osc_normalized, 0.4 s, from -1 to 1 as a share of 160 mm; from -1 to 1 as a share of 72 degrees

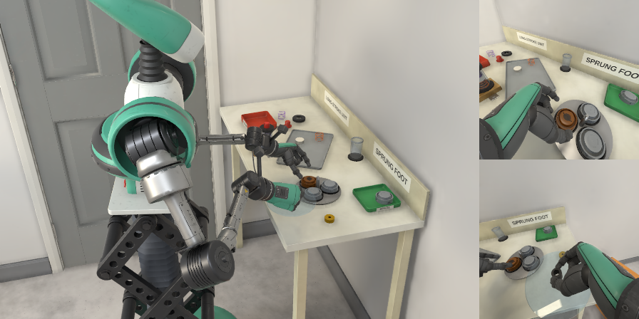R 384 52 95, 22 66 -72, 95 -30 1, 8, tips 16 30 124, 16 62 125, 7 45 63, -10 43 56, -22 42 51. L 458 254 64, 56 -33 -76, -50 -87 1, 45, tips 15 -6 125, 15 -88 125, 6 -43 74, -10 -40 66, -21 -39 60. Base. Camera 165 -1260 1020, 4 86 -51, 100 -7 -3

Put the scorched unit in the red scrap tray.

[0.000, 0.000, 0.000, 0.000, 0.000, 0.000, 1.00, 0.000, 0.000, 0.000, 0.000, 0.000, 0.000, 0.000, 0.000, 0.000, 0.000, 0.000, 0.000, 0.000, 0.000, 0.000, 0.064, -0.037, -0.159, 0.000, 0.000, 0.000, 0.18, 0.000, -0.023, 0.000, 0.000, 0.032, 0.000, 0.001, 0.000, -0.010, 0.000, 0.000, -0.011, 0.000, 0.000, 0.000, 0.000, 0.000, 0.000]
